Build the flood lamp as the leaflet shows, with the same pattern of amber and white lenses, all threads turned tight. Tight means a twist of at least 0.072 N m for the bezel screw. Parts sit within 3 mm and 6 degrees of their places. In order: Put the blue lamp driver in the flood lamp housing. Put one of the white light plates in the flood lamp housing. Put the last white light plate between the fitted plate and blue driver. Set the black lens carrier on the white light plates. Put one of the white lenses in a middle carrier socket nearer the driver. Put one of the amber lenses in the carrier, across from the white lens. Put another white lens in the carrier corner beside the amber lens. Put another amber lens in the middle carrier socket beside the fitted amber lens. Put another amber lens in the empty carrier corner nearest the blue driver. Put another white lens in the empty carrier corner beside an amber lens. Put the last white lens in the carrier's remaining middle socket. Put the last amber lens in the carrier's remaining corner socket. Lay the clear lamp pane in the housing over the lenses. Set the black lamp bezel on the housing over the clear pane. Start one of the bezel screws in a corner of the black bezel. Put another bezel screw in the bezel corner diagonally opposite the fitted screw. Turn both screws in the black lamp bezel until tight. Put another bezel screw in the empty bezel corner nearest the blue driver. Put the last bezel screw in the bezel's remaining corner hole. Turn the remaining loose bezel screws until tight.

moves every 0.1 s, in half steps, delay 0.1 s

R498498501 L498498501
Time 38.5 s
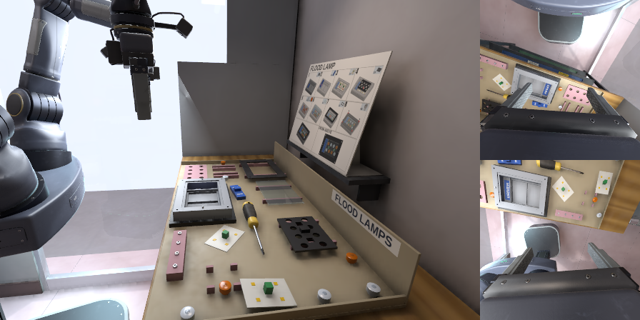C517 R452515368500600500541500409110e387442328 L429520437500600500459500591110e358441464

B505500495
B516499484
B532497468
B546496454
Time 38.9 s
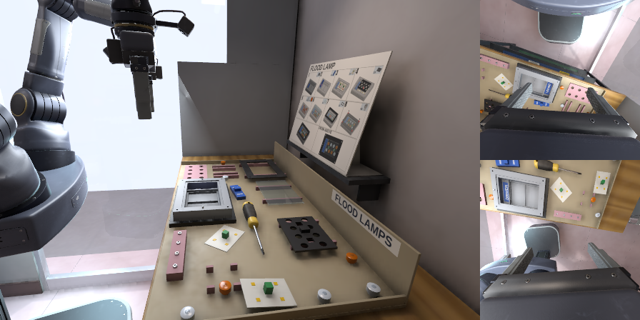C517 R456515365500600500537500407110e390442328 L435520435500600500463500593110e367441465

B555495445
R503502501 L503502501 B558494442
B555494444
B547495452
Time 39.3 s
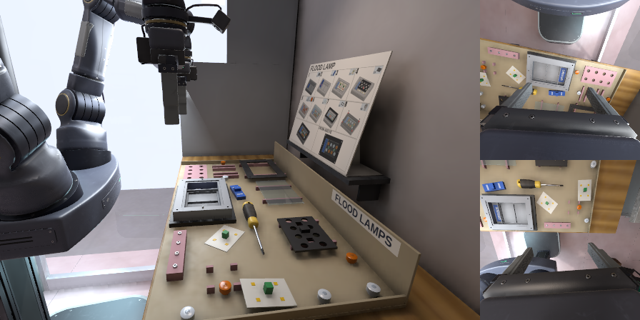C517 R473515355500600500521500402110e400442328 L464520427500600500478500598110e400441467

B534497466
B518499482
hold
hold
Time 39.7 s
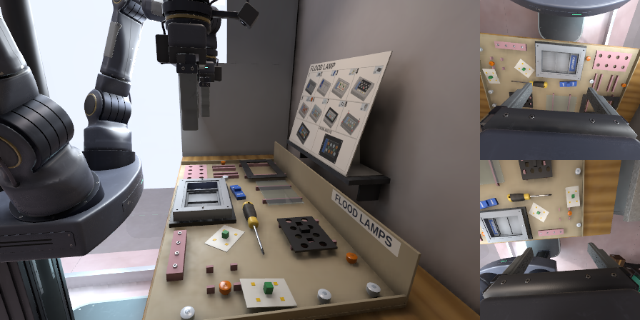C517 R479515349500600500515500401110e404442328 L474520422500600500485500599110e413441467

hold
hold
hold
hold
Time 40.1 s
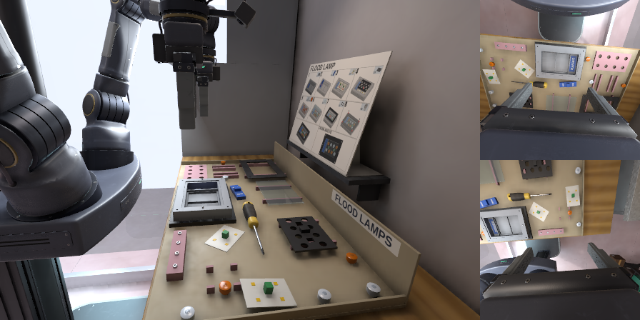C517 R479515349500600500515500401110e405442328 L474520422500600500485500599110e413441467

hold
hold
hold
L504500505
L511508511500498500460
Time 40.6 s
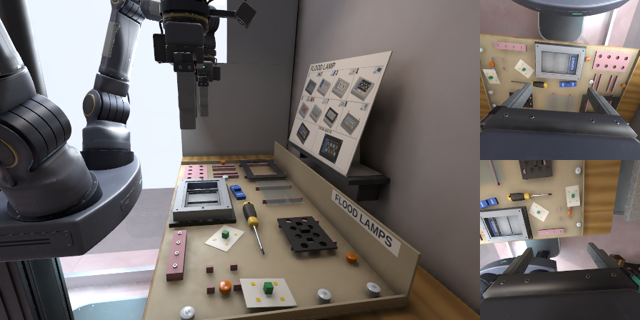C517 R479515349500600500515500401110e405442328 L474520422500600500485500599110e413441467

L520534518500496500460
L526564522500494500460
L530584526500494500460
L533592528499494498460
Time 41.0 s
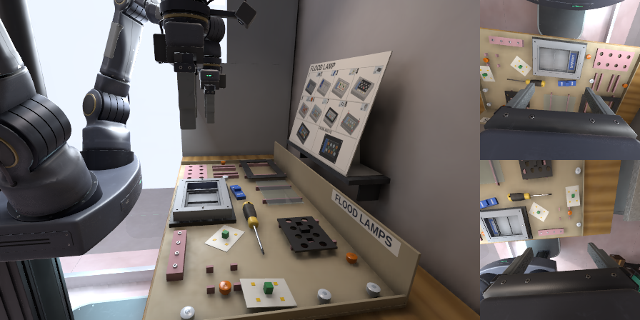C517 R479515349500600500515500401110e405442328 L480532426499600500481500598079e419443465

L534596529499494498460
L534594529500494500466
L536594529500494500500
L536596529499494498500
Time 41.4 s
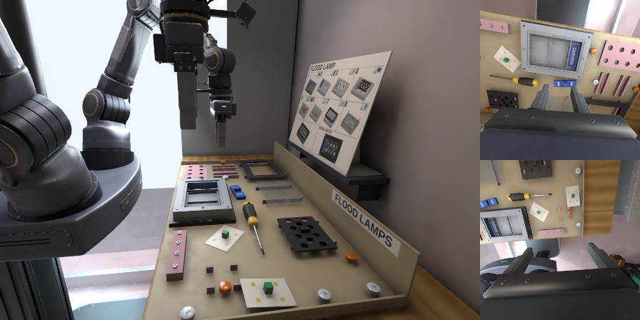C517 R478515349500600500515500401110e405442328 L487549431499600500478500597030e431449463

L536594529499494498500
L534594529501494497500
L532586526501496497500
L526578522500496500500
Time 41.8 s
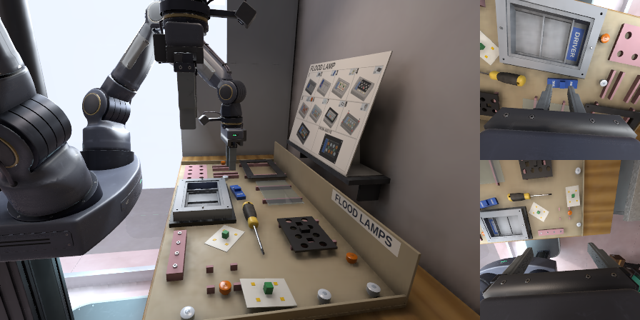C517 R479515349500600500515500401110e404442328 L494569437500600500474500596030e444458461

L520562518500496500500
L511544511
L503520503
hold
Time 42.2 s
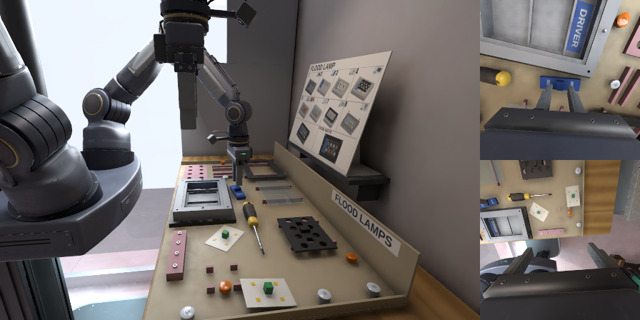C517 R479515349500600500515500401110e404442328 L498581440500600500472500596030e450464460

L498498501
hold
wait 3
L496496502
hold
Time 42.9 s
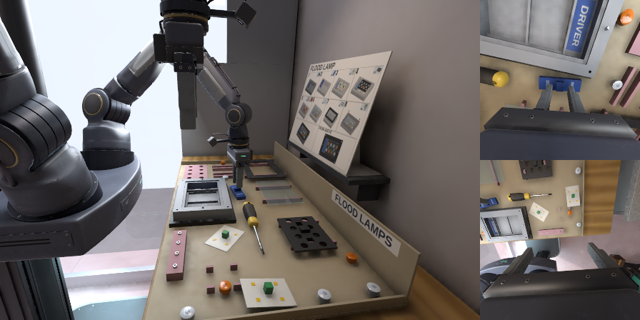C517 R479515349500600500515500401110e404442328 L498581440500600500472500596030e450464460

hold
hold
L498504501
L498510501
L498518501
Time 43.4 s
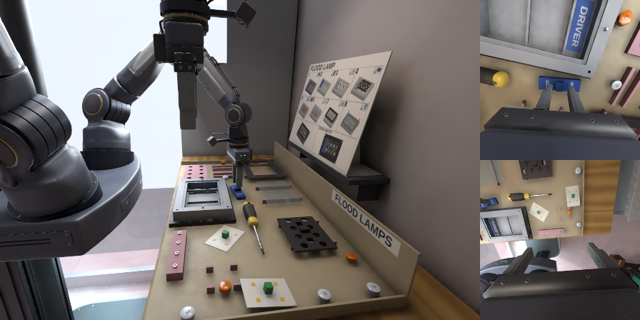C517 R479515349500600500515500401110e404442328 L498582440500600500472500596030e451464460

L500520500
L500518500
L498512501
L498506501
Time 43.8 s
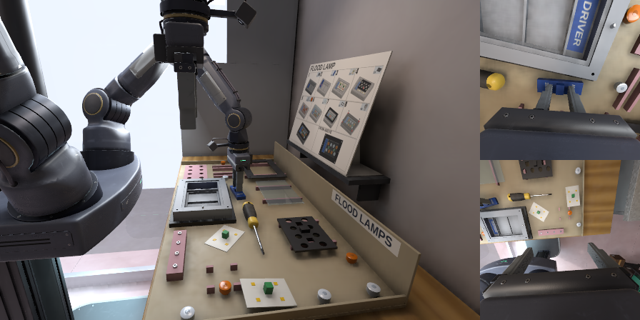C517 R479515349500600500515500401110e404442328 L498586440500600500472500596030e453466459

hold
hold
L498498501499498498480
hold
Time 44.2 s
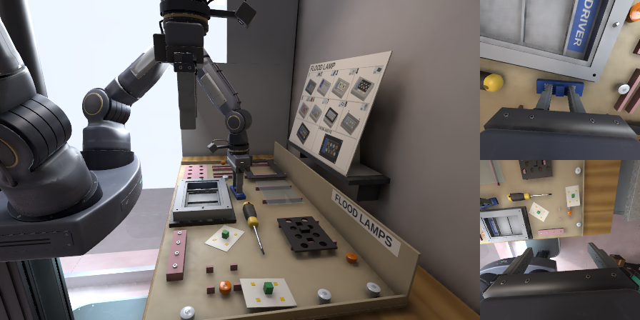C517 R479515349500600500515500401110e404442328 L498586440500600500471500596030e453466459

L498500501500500500500
hold
hold
hold
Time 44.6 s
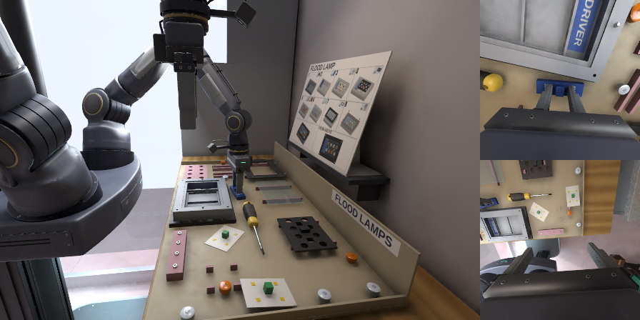C517 R479515349500600500515500401110e404442328 L498586440500600500471500596029e453466459

hold
hold
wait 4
L498484501
L496466502
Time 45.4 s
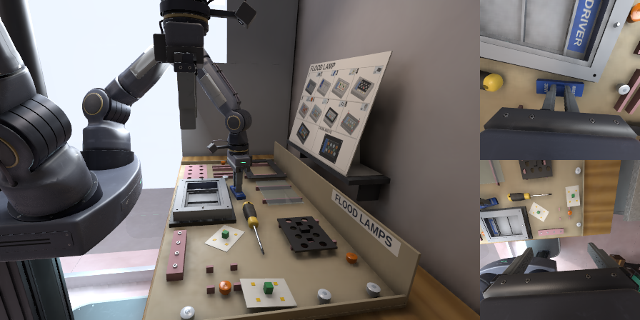C517 R479515349500600500515500401110e404442328 L498586440500600500471500596015e452466459

L494442500500508500500
L487432499500520500500
L473434498500542500500
L458450498500564500500
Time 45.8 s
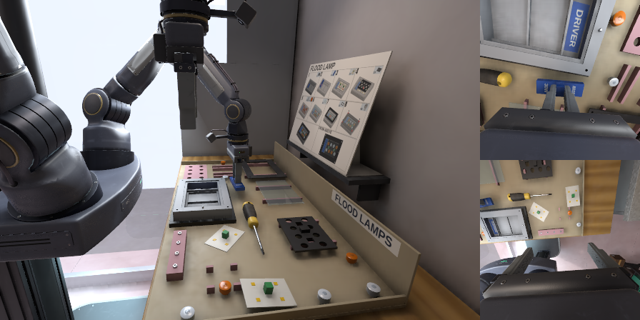C517 R479515349500600500515500401110e404442328 L496573440500600500486500599015e445459463

L452468498500578500500
L452484498500578500500
L451494496500578500500
L451498496500580500500
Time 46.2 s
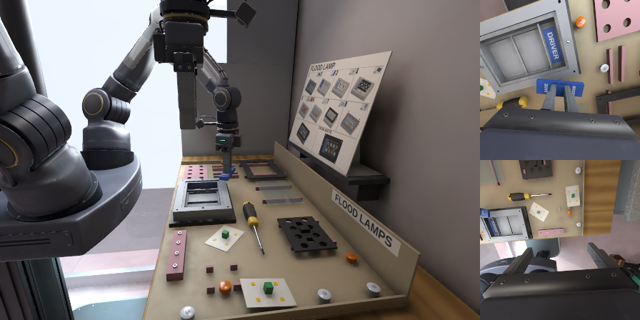C517 R479515349500600500515500401110e405442328 L487569439501600500534500594015e439455469

L451502496500578500500
L452504498500578500500
L451506496501578502500
L454506497500576500500
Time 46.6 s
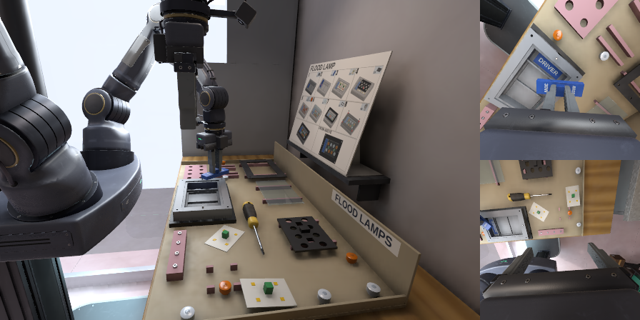C517 R479515349500600500515500401110e405442328 L477570439501600500579500561015e436454474

L458512498500568500500
L464518497500556500500
L476524499500536500500
L487526501500518500500
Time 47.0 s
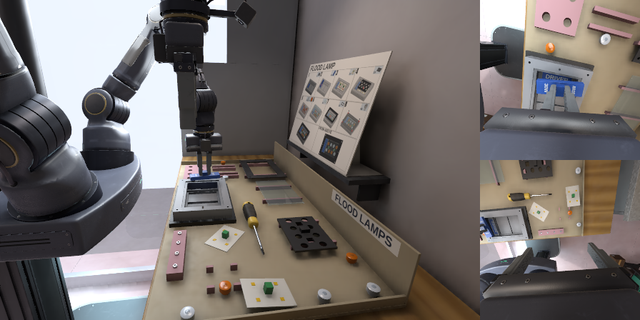C517 R479515349500600500515500401110e405442328 L469573438501600500598500518015e436455476

L494518500
L497506499500502500500
hold
hold
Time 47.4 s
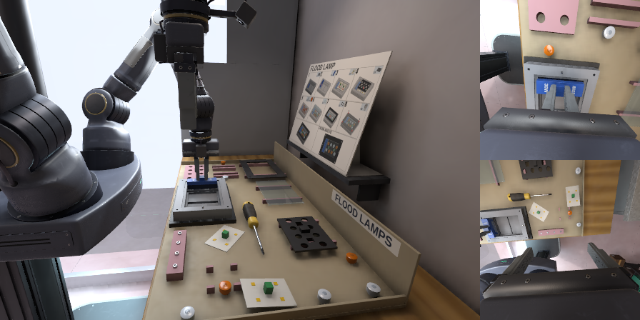C517 R479515349500600500515500401110e405442328 L469576438500600500599500515015e438456475

L500500500
L500504500
L500508500
L498510501
L498510501
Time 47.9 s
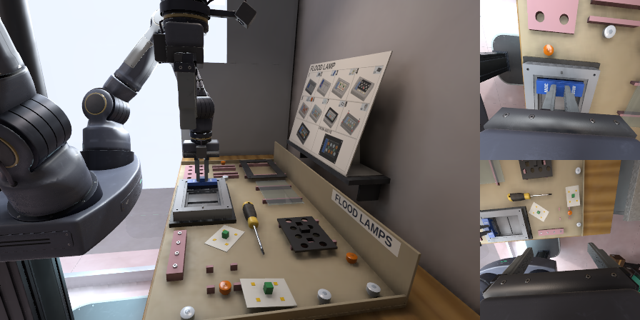C517 R479515349500600500515500401110e405442328 L469577438500600500599500515015e439457475

L498510501
L498510501
L498512501
L498510501
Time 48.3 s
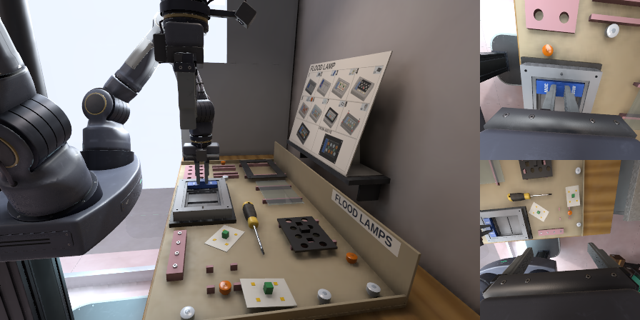C517 R479515349500600500515500401110e405442328 L469580438500600500599500515015e441458474

L498510501
L498510501
L498510501
L498506501
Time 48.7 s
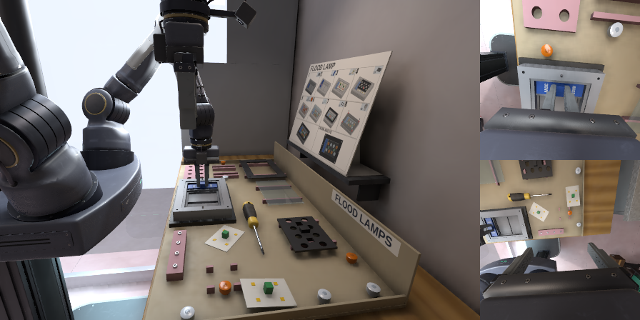C517 R479515349500600500515500401110e405442328 L469583438500600500599500515015e443459473

L498504501
L498502501500500500511
hold
hold
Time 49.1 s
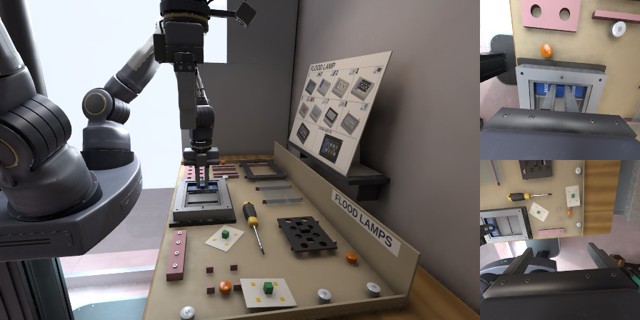C517 R479515349500600500515500401110e405442328 L469583438500600500599500515015e443459473

hold
hold
hold
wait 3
R501502508500494500500 L498480501
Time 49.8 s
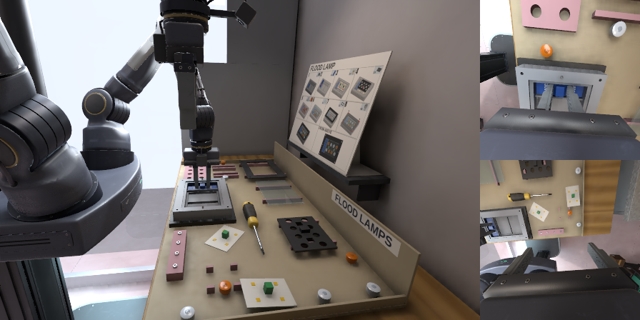C517 R479515349500600500515500401110e405442328 L469583438500600500599500515026e443459473

R504512516500486500460 L498460505
R509542527500476500460 L495440524
R513572536500468500460 L489434548
R515594541500462500500 L486442577
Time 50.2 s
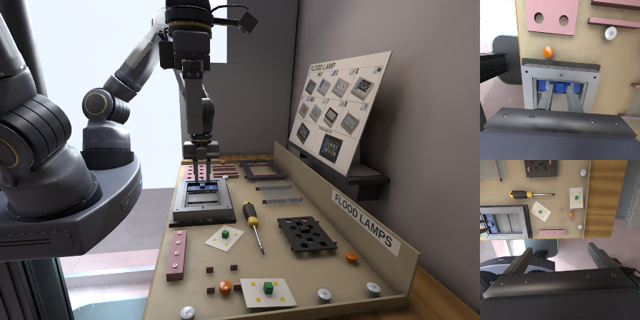C517 R480521353499600500527500404110e411442328 L469574441500600500599500515026e433454479

R516600543499462498460 L482460598
R517602543501462497460 L479472608
R517602543501460497460 L480476610
R517602543500460500460 L480480603
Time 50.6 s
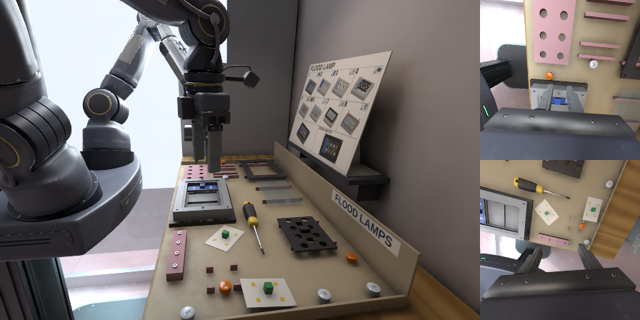C517 R484542362500600500553500415070e428445328 L465566461500600499599500515026e418450490

R516602543500460500460 L482484594
R517602543502460499500 L488492570
R517602541501460497500 L491500547
R516598539499462498500 L496504521
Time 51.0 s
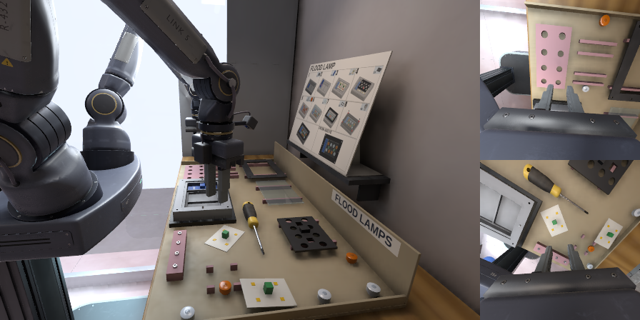C517 R488564371499600500575501433026e448454332 L463564478500600499599500515026e410449493

R513592536499466498500 L497502508
R510570524500476500500
R506548515502486499500
R502522506501494497500
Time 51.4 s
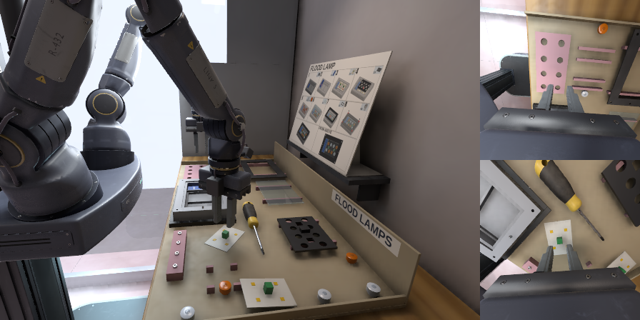C517 R491581377499600499587500451026e462462338 L463564480500600500599500515026e410449493

hold
hold
hold
hold
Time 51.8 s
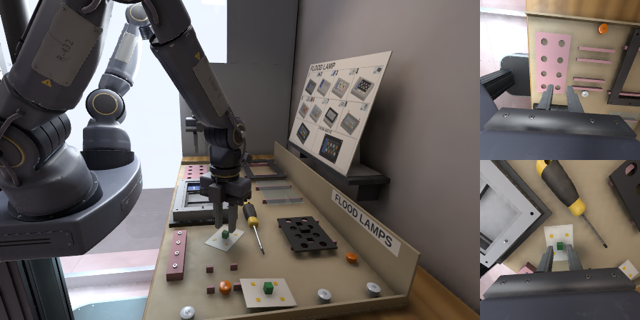C517 R491583377500600500588500452026e462463338 L463564480500600500599500515026e410449493

hold
R497498499 L499500498
hold
L499498498
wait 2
R498504501
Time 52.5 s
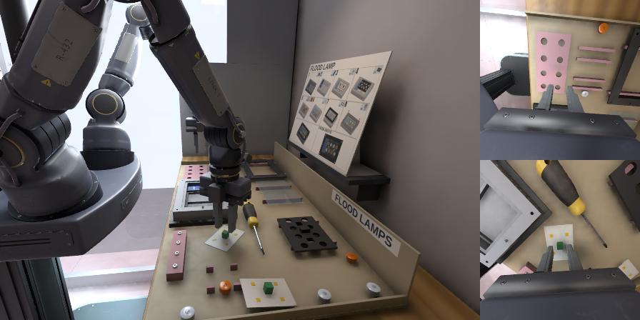C517 R491583377500600500588500452026e462463338 L463564480500600500599500515026e410449493

R498510501
R498516501
R499518498
R499518498
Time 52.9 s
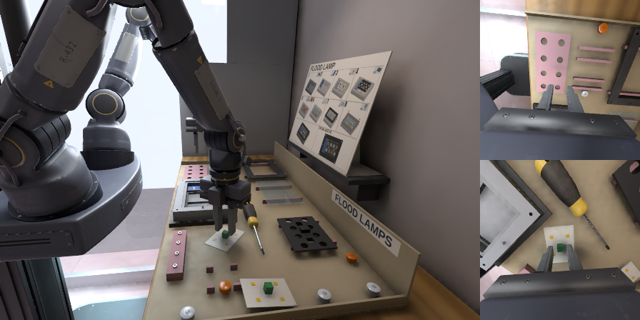C517 R491586378500600500588500452026e464464340 L463564480500600500599500515026e410449493

R500514500
hold
hold
hold
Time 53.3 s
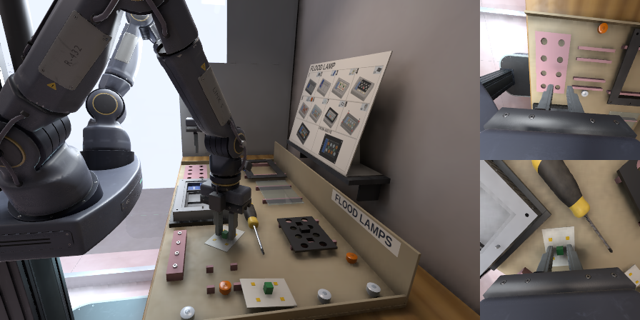C517 R491588378500600500588500452026e465465340 L463564480500600500599500515026e410449493

R497500499500500500483
hold
hold
hold
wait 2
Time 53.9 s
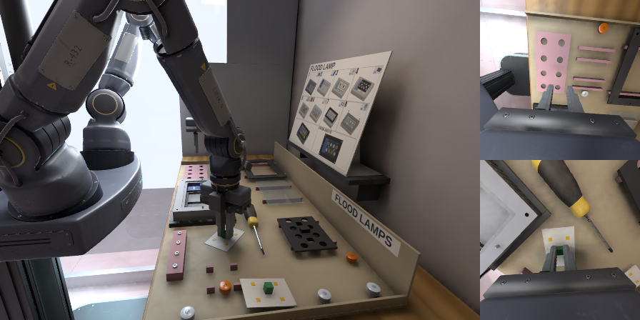C517 R491588378500600500588500452012e465466340 L463564480500600500599500515026e410449493

hold
R499498498500500500497
R499498498500500500497e503506492
R498498501500500500497
R498500501500500500497
R498500501500500500497
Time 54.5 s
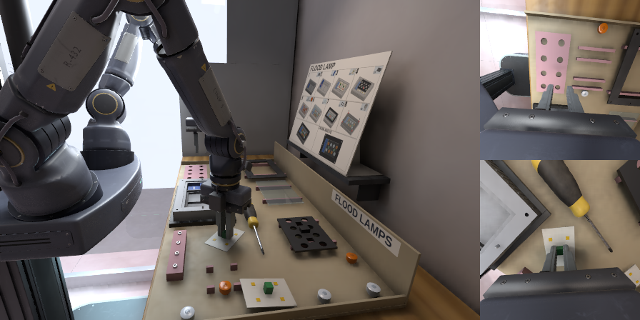C517 R491588378500600500588500452012e465466339 L463564480500600500599500515026e410449493

R499500498500500500505
hold
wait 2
R497482499
R498464501
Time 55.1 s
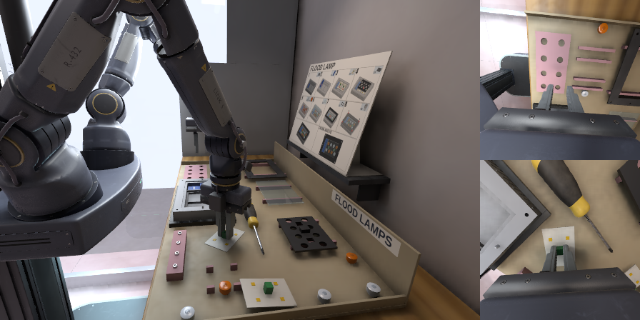C517 R491587377500600500588500452012e465466339 L463564480500600500599500515026e410449493

R497440503500502500500
R492424507501508502500
R478420531501528502500
R463432556503550503500
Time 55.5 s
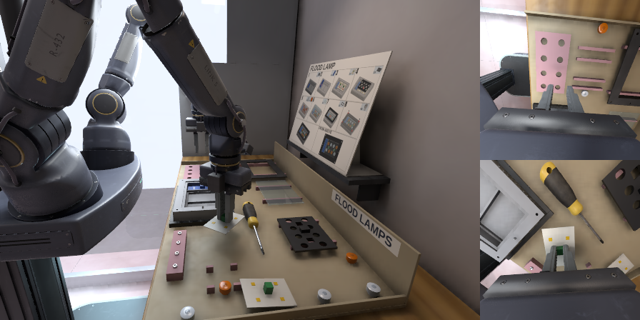C517 R490573380499600500583501445012e456458337 L463564480500600500599500515026e410449493

R450458579504566505500
R443484588503576507500
R442506591501580508500
R445518587501578508500
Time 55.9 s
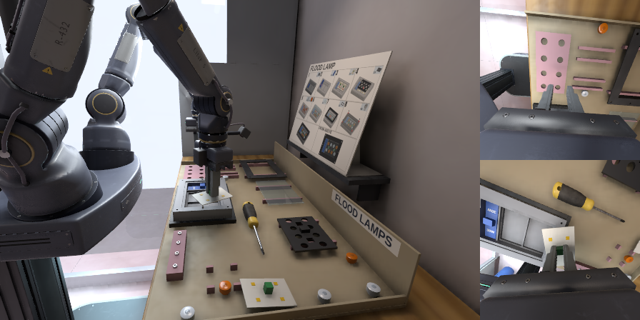C517 R478569400496600503538505408012e454454349 L463564480500600500599500515026e410449493

R457540565502560506500
R473556539502538504500
R486556519502520504500
R496540506
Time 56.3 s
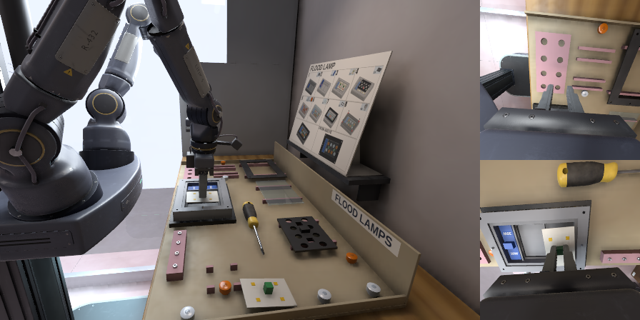C517 R473579408494600505515506401012e459457362 L463564480500600500599500515026e410449493

R499520498
hold
hold
hold
R497500499
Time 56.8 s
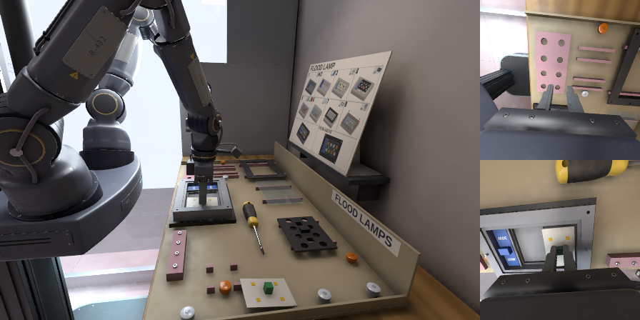C517 R473581408494600505515506401012e460459363 L463564480500600500599500515026e410449493

R497502499
R499506498
R499506498
R499506498
R501502497
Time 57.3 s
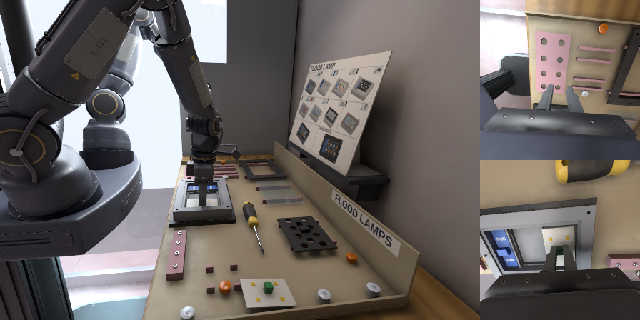C517 R473582408494600505515506401012e461459363 L463564480500600500599500515026e410449493

R503502497499500498500
R501502497
R497504499497500497500
R497506499495500493500
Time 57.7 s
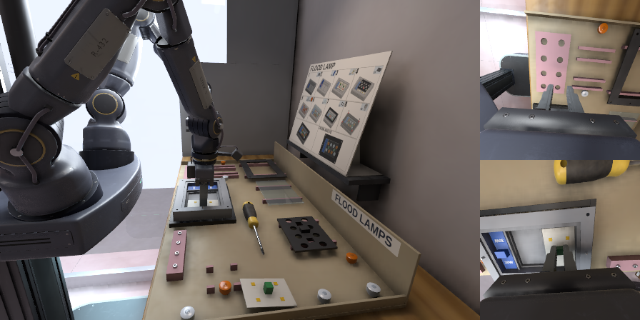C517 R474583408495600504515505401012e461459365 L463564480500600500599500515026e410449493

R497508499494500492500
R497506499493500494500
R498504501494500496511
hold
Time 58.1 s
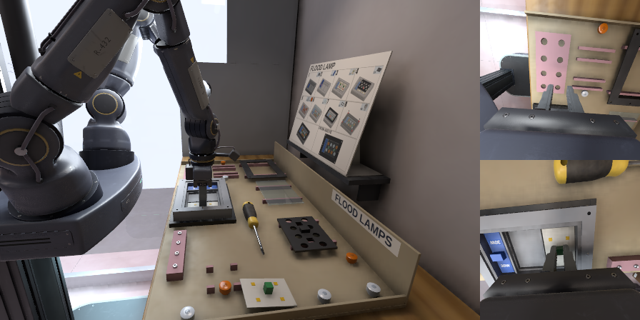C517 R474585408499600500515500401012e459459370 L463564480500600500599500515026e410449493

R497500499
hold
hold
hold
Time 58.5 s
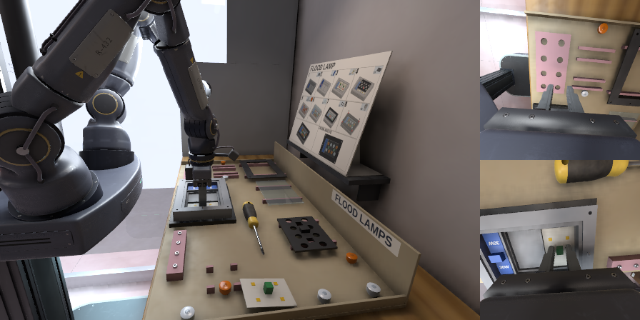C517 R473585408499600499515500401023e459459371 L463564480500600500599500515026e410449493

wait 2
R497482499e497494482
R498464496500500500503
R507442484
R517436467501500502500
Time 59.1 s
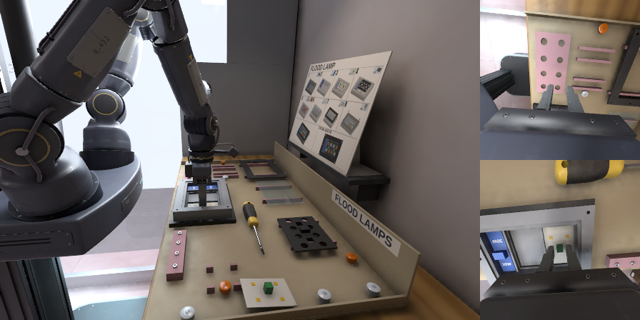C517 R474580407499600499515499401023e456456365 L463564480500600500599500515026e410449493

R532450441500500504500
R545478419500498504500
R551498408498498505500
R552508405498498505500
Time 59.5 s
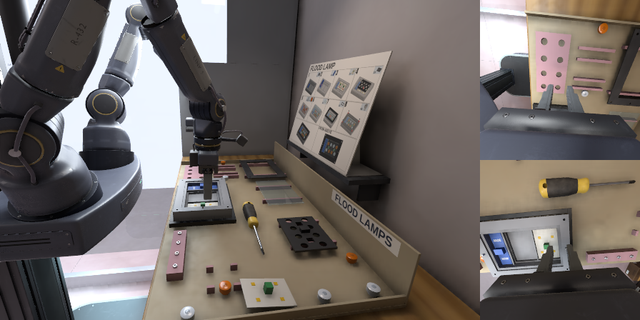C517 R481572395497600500516500401026e455454351 L463564480500600500599500515026e410449493

R552510405498498505500
R549510404500498506500
R550510406500498504500
R550510406498498505500
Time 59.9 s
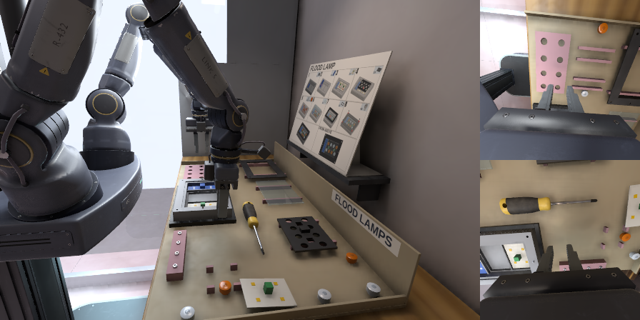C517 R491574375492600499517501401026e457458340 L463564480500600500599500515026e410449493

R551510408498498505500
R553510407498498505500
R553510407498498505500
R551510408498498505500
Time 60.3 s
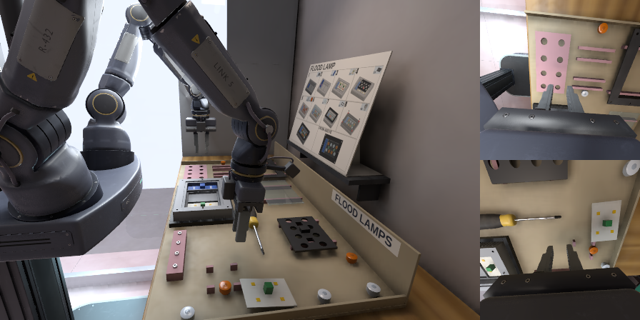C517 R502577356488599498519500402026e460463333 L463564480500600500599500515026e410449493

R546512412
R542512422499500503500e519536466
R529514445499500503500
R519516466
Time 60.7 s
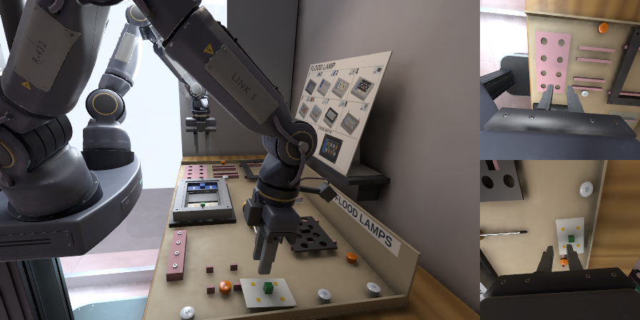C517 R512580338485599497519500402026e463470326 L463564480500600500599500515026e410449493

R507512486500498500500 L498500501
hold
hold
hold
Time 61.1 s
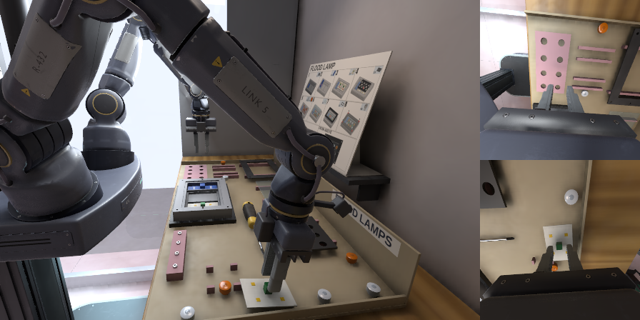C517 R513581336485599497520500402026e464471325 L463564480500600500599500515026e410449493

hold
hold
R499498503
hold
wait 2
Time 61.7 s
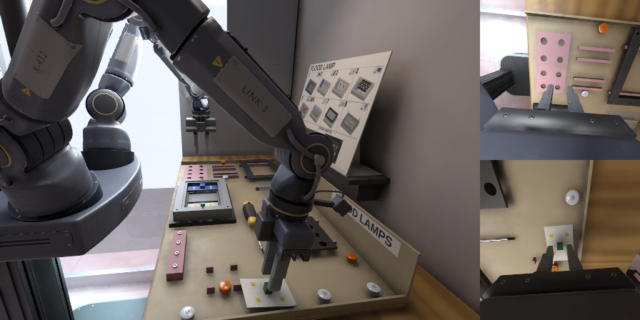C517 R513581336485599497520500402026e464471326 L463565480500600500599500515026e410449493

R496504500
R496510500
R496516500
R496518500
R496516500
